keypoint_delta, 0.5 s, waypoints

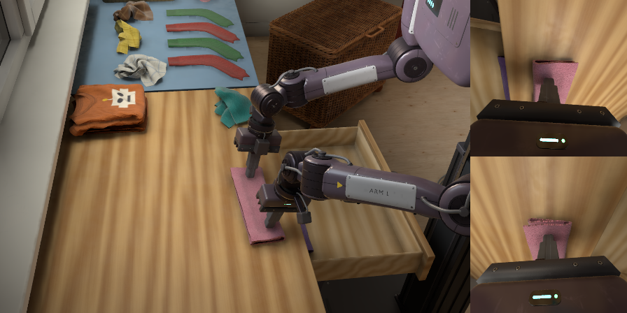R 64 929 1028, -16 96 -22, 95 21 22, 0. L 108 927 849, -24 96 12, -95 -21 -22, 0. Base. Camera 1717, 2 65 76, 100 -3 0

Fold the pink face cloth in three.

R530504508502501499502500500 L523504505501500504502499503 B500500500
